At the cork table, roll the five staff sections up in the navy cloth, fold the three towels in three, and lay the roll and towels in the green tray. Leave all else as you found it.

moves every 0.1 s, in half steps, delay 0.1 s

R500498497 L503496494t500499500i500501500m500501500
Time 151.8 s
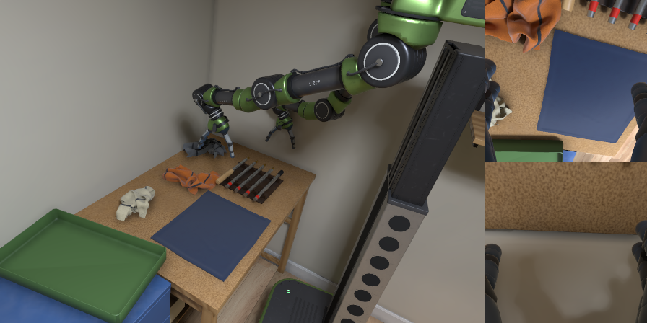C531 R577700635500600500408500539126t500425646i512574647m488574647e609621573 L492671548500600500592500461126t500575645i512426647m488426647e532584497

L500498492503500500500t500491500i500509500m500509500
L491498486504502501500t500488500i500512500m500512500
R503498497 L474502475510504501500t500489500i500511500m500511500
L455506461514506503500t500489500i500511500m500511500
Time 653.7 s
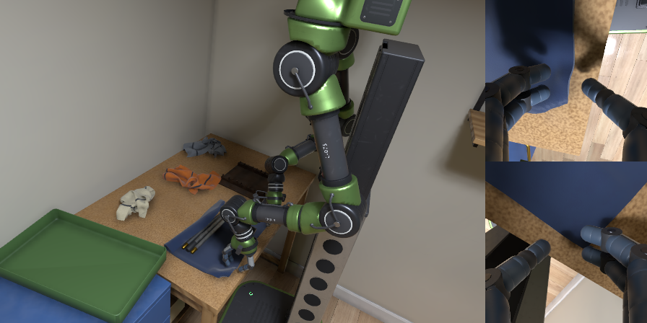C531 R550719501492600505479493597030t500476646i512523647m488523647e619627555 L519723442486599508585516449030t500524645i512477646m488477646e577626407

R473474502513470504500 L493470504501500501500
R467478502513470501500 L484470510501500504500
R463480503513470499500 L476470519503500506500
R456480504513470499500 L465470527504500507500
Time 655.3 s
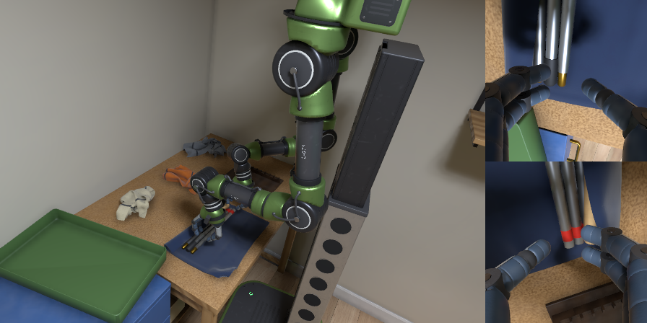C531 R512711512480597513420476555030t500476646i512523647m488523647e590637535 L485711466479597513583524450030t500524645i512477646m488477646e551636422

R460502517503488500500 L462498527
R482500510 L482498513
L494498506
hold
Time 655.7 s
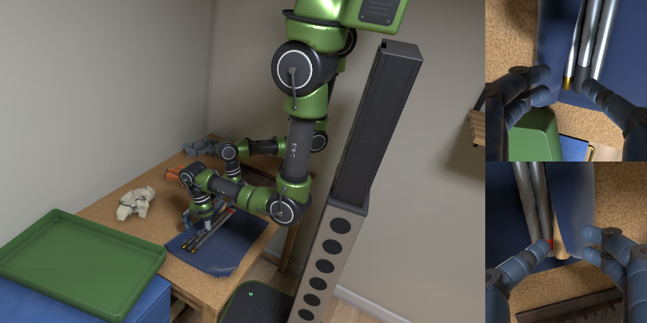C531 R505711515480597512417476550030t500476646i512523647m488523647e585637534 L479711470480597513583524450030t500524645i512477646m488477646e546637425

hold
hold
L500500500
R500500500t500493500i500508500m500508500
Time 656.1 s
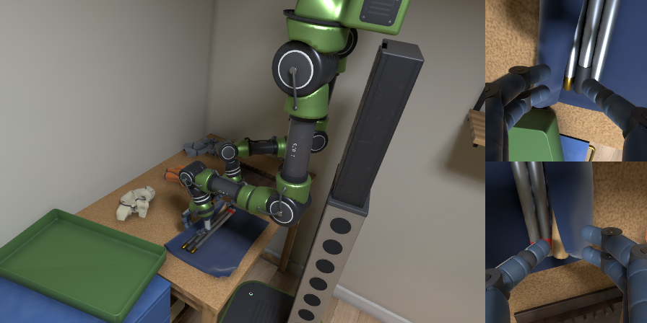C531 R505711515479597513416476549030t500476646i512523647m488523647e585637534 L479711470480597513583524450030t500524645i512477646m488477646e546637425

R500502500499500499500t500484500i500516500m500516500
R499506499
R497510500497500497500
R496514499496500496500
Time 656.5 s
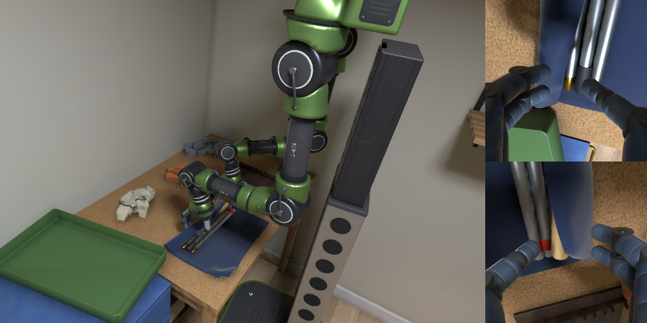C531 R505712515480597512416477550054t500463646i512535647m488535647e584638533 L479711470480597513583524450030t500524645i512477646m488477646e546637425

R494518500496500493500
R496522499496500493500
R497522500497500494500
R500524500
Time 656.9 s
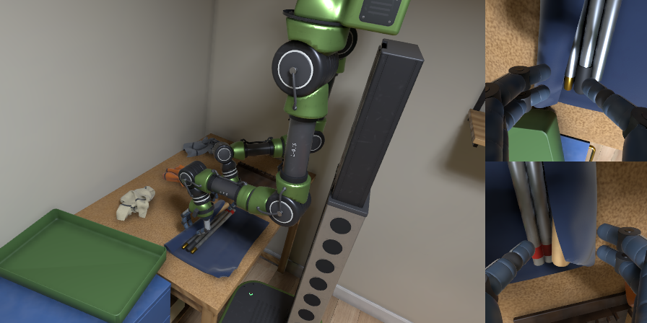C531 R504715515483598510416481550061t500460646i512538647m488538647e581638533 L479711470479597513583524450030t500524645i512477646m488477646e546637425

R501524501499500499500
R503526500
R501524499
R501520499
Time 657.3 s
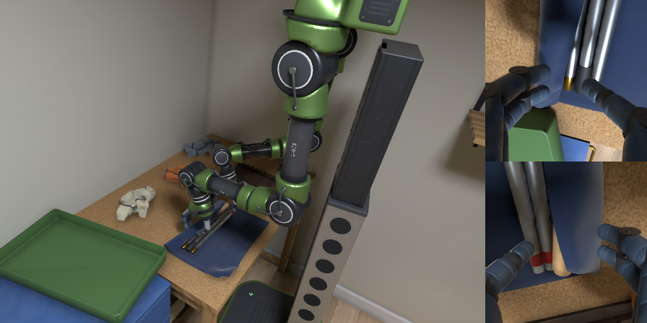C531 R504720515485598509415483550061t500460646i512538647m488538647e579638532 L479711470479597513583524450030t500524645i512477646m488477646e546637425

R500514500
hold
hold
hold
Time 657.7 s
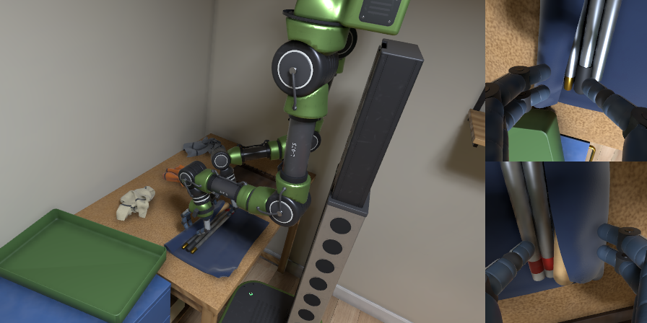C531 R503722515485598509415483550061t500460646i512538647m488538647e578638532 L479711470480597513583524450030t500524645i512477646m488477646e546637425

hold
hold
R503500500t500501500
hold
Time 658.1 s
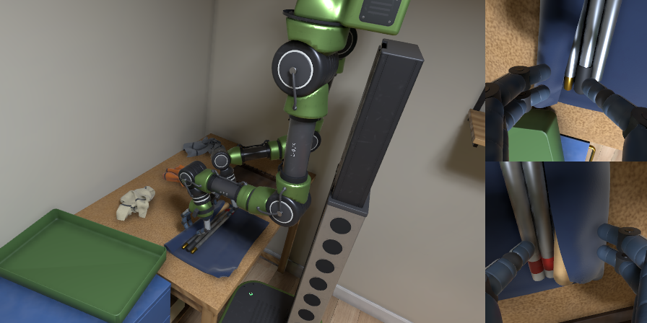C531 R504722515485598509415483550061t500460646i512538647m488538647e578638532 L479711470479597513583524450030t500524645i512477646m488477646e546637425

Rt500501499
hold
R503500500
hold
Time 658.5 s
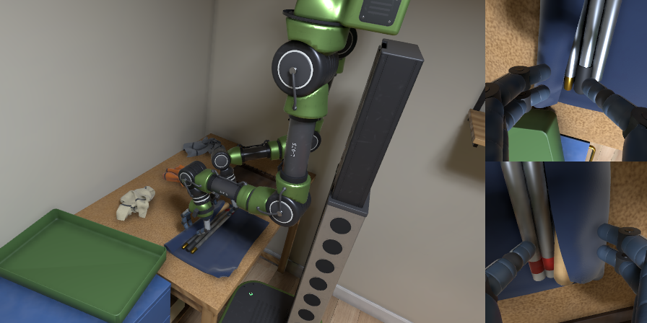C531 R504722515485598509415483550060t500461645i512538647m488538647e578638532 L479711470480597513583524450030t500524645i512477646m488477646e546637425

Rt500499500
hold
Rt500499501
R504498499501500501500t500506501i500494500m500494500
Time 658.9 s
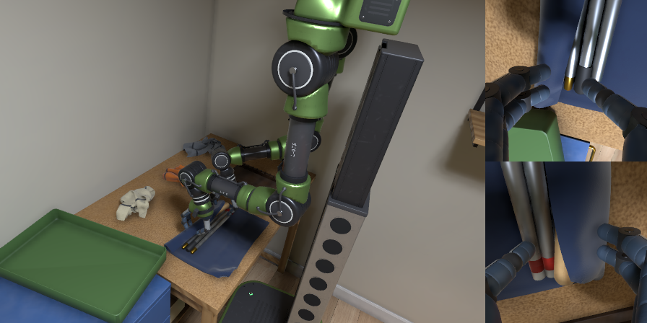C531 R504722515485598509415483550060t500460645i512538647m488538647e578638532 L479711470480597513583524450030t500524645i512477646m488477646e546637425

R506498497504500507500t500512500i500488499m500488500
R508498494506500511500t500512500
R511498494509500514500t500504499i500497499m500497499
R513500496509500514500t500508498i500494499m500494499
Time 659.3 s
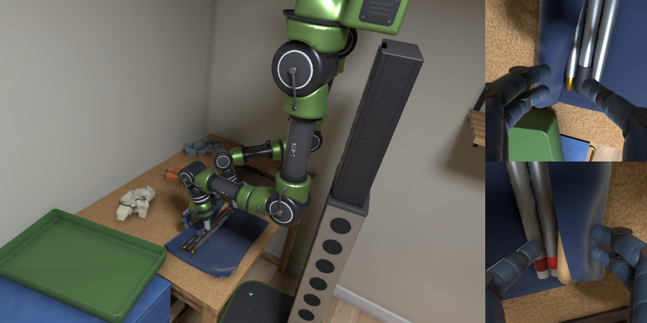C531 R504722515482598511416479550043t500469645i512529646m488529647e580638533 L479711470480597513583524450030t500524645i512477646m488477646e546637425

R511498494510500516500t500512497i500490498m500490498
R511498494510500516500t500512497i500489498m500490498
R513498493509500517500t500497502i500501501m500501501
R511498494509500514500t500493503m500505502
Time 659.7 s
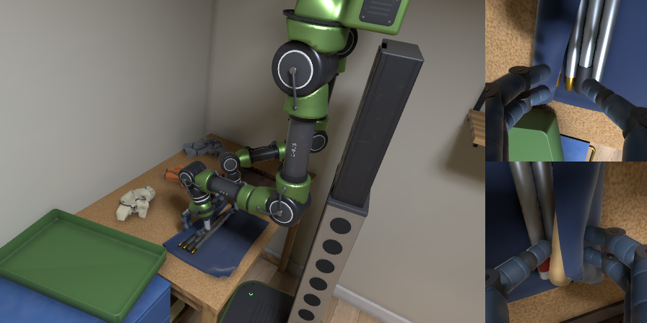C531 R506722514474595516418469549026t500479643i512524646m488521645e585637534 L479711470480597513583524450030t500524645i512477646m488477646e546637425

R507498496504500510500t500492503i500503502m500506502
Ri500502500m500502500
Rt500495501
Ri500500499
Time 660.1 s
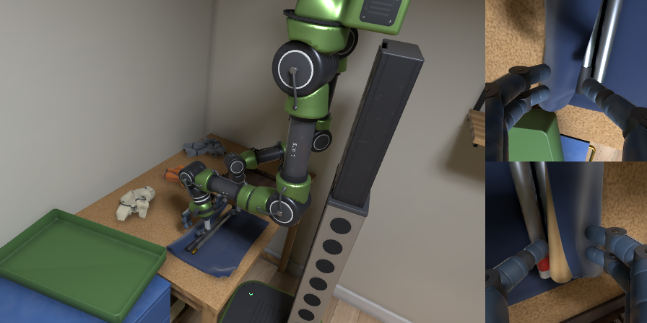C531 R507721513468593519420462547035t500473646i512526647m488526647e589637535 L479711470479597513583524450030t500524645i512477646m488477646e546637425

hold
hold
hold
Rt500497500
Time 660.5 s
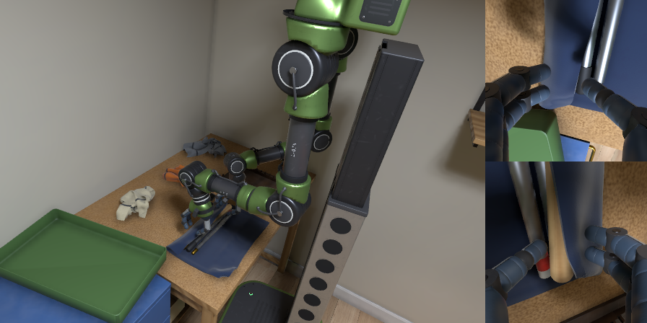C531 R507721513468593519420463547036t500473646i512526646m488526646e589637535 L479711470479597513583524450030t500524645i512477646m488477646e546637425

R503502500501500501500t500505500i500495500m500495500
R504502499506500508500t500512500i500489500m500489500
R507502499510500516500i500489500m500489500
R506500497513500521500t500503499i500498500m500498500
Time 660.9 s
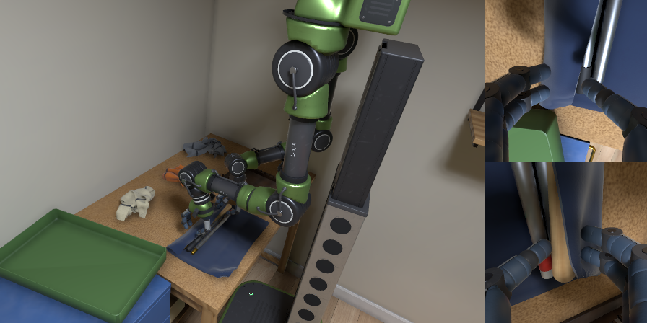C531 R507722513466592521421460547025t500479646i512522647m488520647e590637536 L479711470480597513583524450030t500524645i512477646m488477646e546637425

R507500499511500523500t500508497i500493498m500493498
R508500497511500523500t500512496i500490497m500490497
R507500496511500523500
R507500496513498521500i500490497
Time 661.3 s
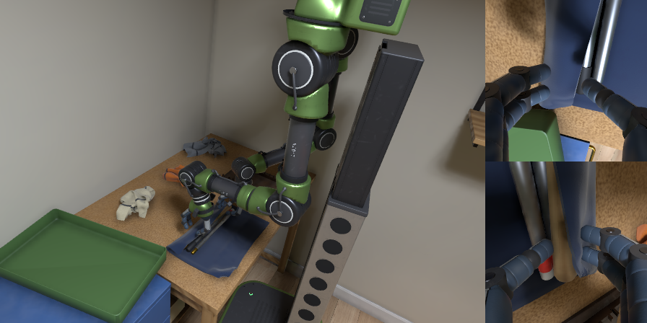C531 R507721513454585527427447544024t500480646i512522647m488521647e594636539 L479711470479597513583524450030t500524645i512477646m488477646e546637425

R506500497513498521500
R507500496513500521500
R507502496511500523500
R507502496511500523500
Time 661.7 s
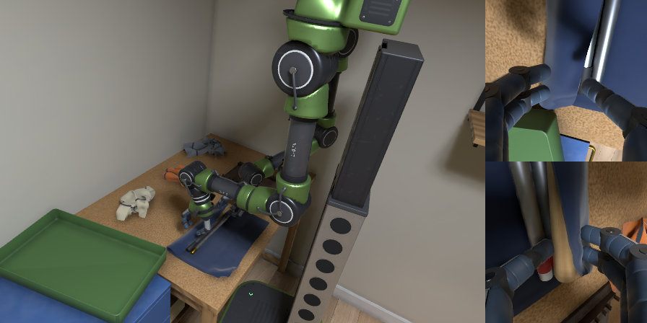C531 R508721512444576533435435539023t500481646i512522647m488521648e596636542 L479711470479597513583524450030t500524645i512477646m488477646e546637425

R506502497511500520500
R504502499509500514500
hold
hold
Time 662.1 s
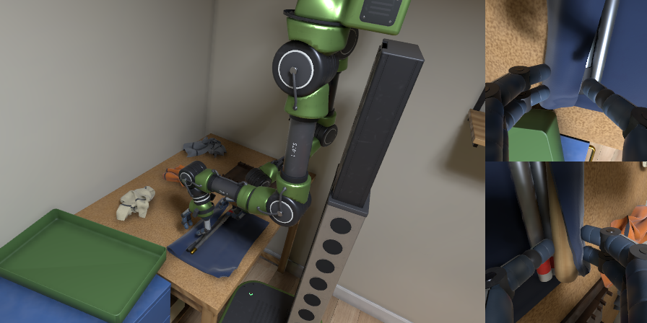C531 R509721512436567538442426534023t500481646i512522647m488521648e596635545 L479711470479597513583524450030t500524645i512477646m488477646e546637425

hold
hold
hold
hold
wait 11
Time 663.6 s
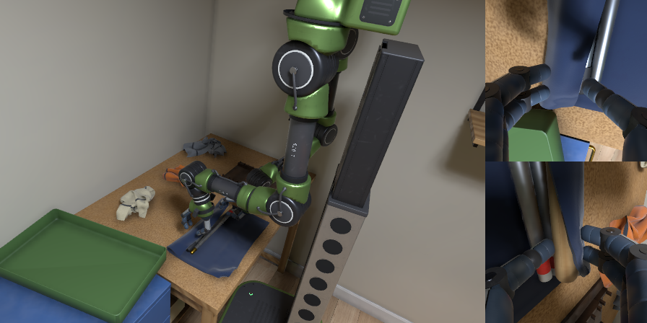C531 R509721512436567538443426534023t500481646i512522647m488521648e596635545 L479711470479597513583524450030t500524645i512477646m488477646e546637425

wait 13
R501498501496500490500
R501496501490500482500t500507498i500492498m500491497
R499494501486500475500t500503499i500495499m500495498
R499492501484500473500t500500499i500497500m500497499
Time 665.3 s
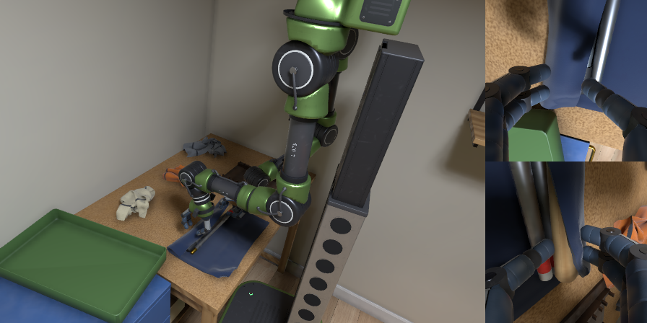C531 R509721512442574535437432538024t500480646i512522647m488521648e597636543 L479711470479597513583524450030t500524645i512477646m488477646e546637425

R499492501484500473500t500501500
R500492500486500475500i500496499m500496499
Ri500495499
R501496499494500492500i500497499m500498499
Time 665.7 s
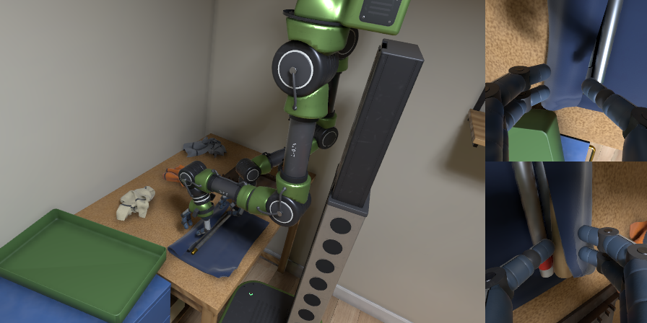C531 R509720512452583528428445542022t500480646i512519647m488519647e596636541 L479711470479597513583524450030t500524645i512477646m488477646e546637425

hold
Rt500501499
hold
hold
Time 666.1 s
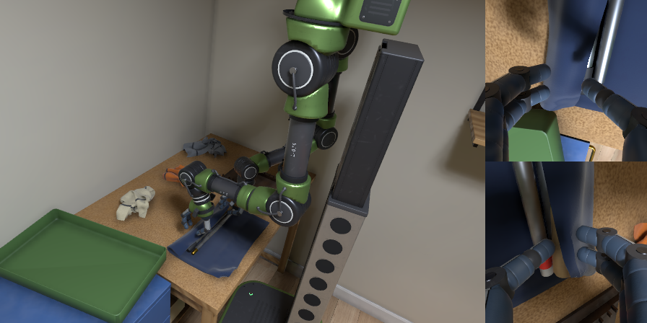C531 R509720512454585527427447543020t500481646i512518647m488518646e595636540 L479711470479597513583524450030t500524645i512477646m488477646e546637425

hold
R499496501496500493500
R497494503491500483500t500503499i500496499m500497499
R494492503487500476500t500505499i500496499m500496499
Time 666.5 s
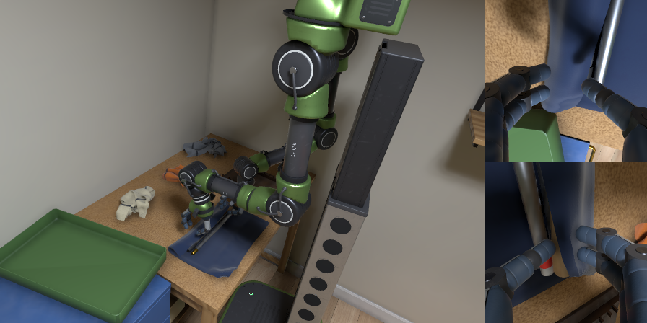C531 R509720512456586526426449544019t500481645i512518647m488518646e595636540 L479711470479597513583524450030t500524645i512477646m488477646e546637425

R494492503487500476500t500505499i500496499m500496499
R496494501489500483500t500505499i500496499m500496499
R499496501494500492500t500502499
Rt500502500m500498500
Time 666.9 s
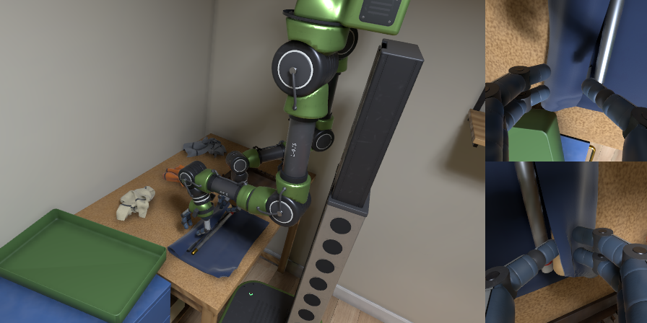C531 R508719512467592519420462547010t500487644i512514646m488514645e591637536 L479711470480597513583524450030t500524645i512477646m488477646e546637425

Rt500502500i500497500m500498500
hold
hold
R499498501i500497499m500498500
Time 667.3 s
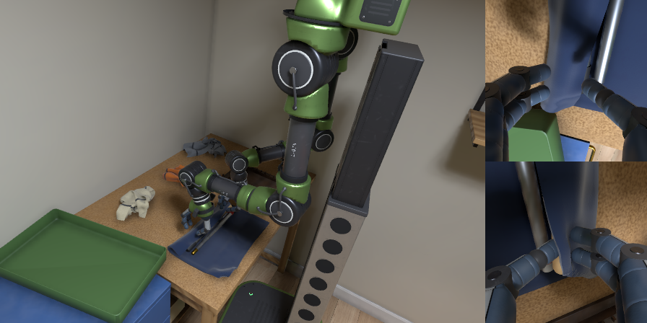C531 R508719512468593519420463547007t500488644i512513646m488512645e591637536 L479711470479597513583524450030t500524645i512477646m488477646e546637425

R497498503500500497500t500502500
R496496504
R497496503i500497499
Rt500502499m500498499
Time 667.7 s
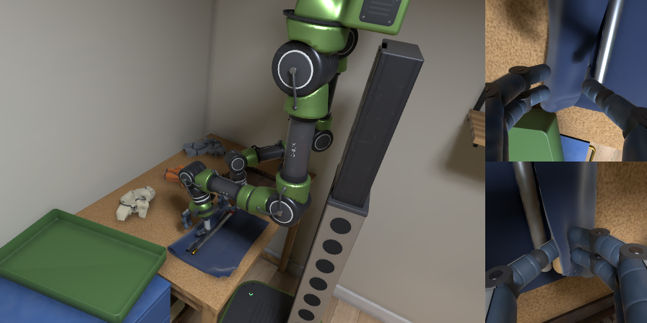C531 R507718513469593519420464547005t500489644i512511646m488511646e590637536 L479711470479597513583524450030t500524645i512477646m488477646e546637425

Rt500502499
R500498500t500503499i500497499m500497499
Rt500503499
Rt500503499i500497499m500497499
Rt500504498i500496499m500497499
Ri500496499m500496499
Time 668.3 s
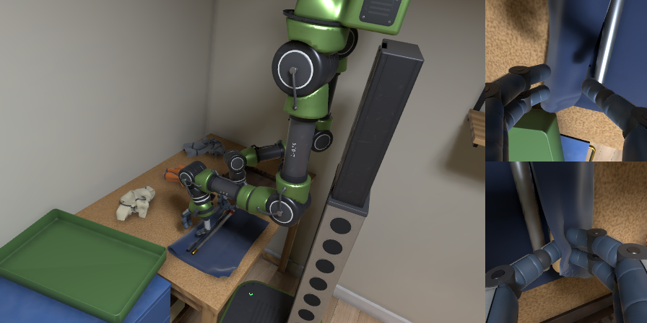C531 R507718513469593519420464547000t500492643i512509645m488509645e590637536 L479711470479597513583524450030t500524645i512477646m488477646e546637425

Rt500505498i500495499m500496499
Rt500505498m500496499
R500496500t500506498i500494498m500495499
R499492501499500499500t500507497m500494498
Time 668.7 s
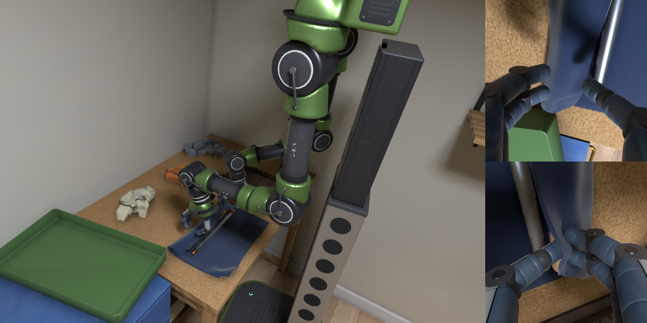C531 R507718513469593519420464547000t500492643i512507645m488507645e590637536 L479711470479597513583524450030t500524645i512477646m488477646e546637425

R496484504t500508496i500493497m500493497
R493478504t500509496i500492497
R489470506499500499500m500493497
R487466507t500510496
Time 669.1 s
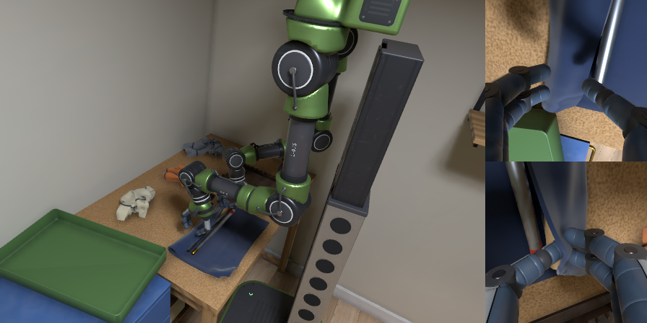C531 R506715514469593518419464547000t500493643i512507645m488507645e590637535 L479711470480597513583524450030t500524645i512477646m488477646e546637425

R489466509m500492497
R490468507t500510495i500491496
R493476504t500511495m500491496
R497482503i500490496
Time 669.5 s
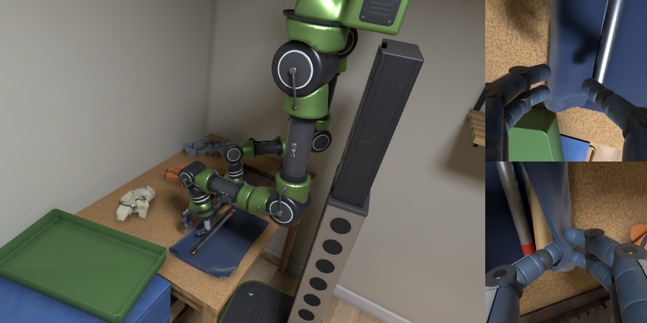C531 R504710515470594518419465548000t500493643i512507645m488507645e589637535 L479711470480597513583524450030t500524645i512477646m488477646e546637425

R499492501t500512494
Rm500490496
Rt500513494i500489495
hold
